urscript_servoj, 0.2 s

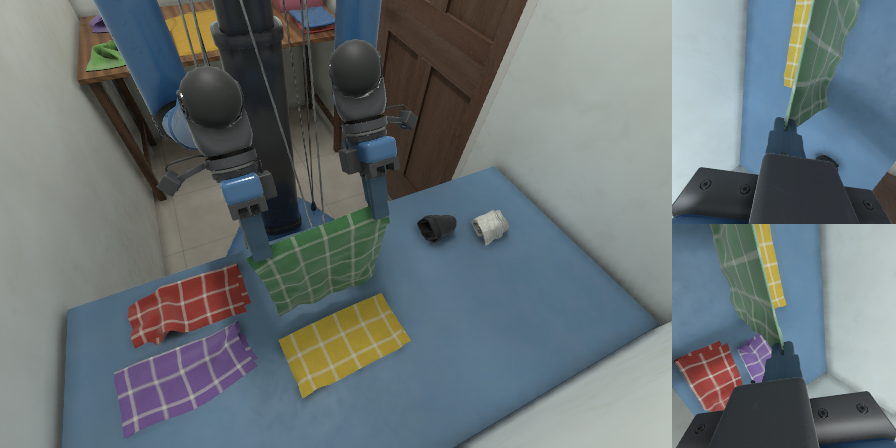R joints -19 4 127 -7 -100 -80, 507 -102 1014, 53 4 -85, 84 7 53, 2. L joints -23 2 129 -15 -102 -69, 489 104 1013, 53 5 -85, -84 -7 -53, 2. Torso joints 718. Base. Camera 801 -94 1444, -57 22 -79, 33 94 2
servoj([-0.3238, 0.0691, 2.2169, -0.1294, -1.7369, -1.3919]) # right
rq_move(250) # right
servoj([-0.3993, 0.0418, 2.2459, -0.2601, -1.7778, -1.2043]) # left
rq_move(250) # left
set_torso([0.718])
set_base([0.000, 0.000, 0.0000])

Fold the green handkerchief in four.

servoj([-0.3148, 0.0801, 2.1844, -0.1243, -1.7154, -1.3974]) # right
rq_move(254) # right
servoj([-0.3827, 0.0505, 2.2199, -0.2511, -1.7575, -1.2134]) # left
rq_move(255) # left
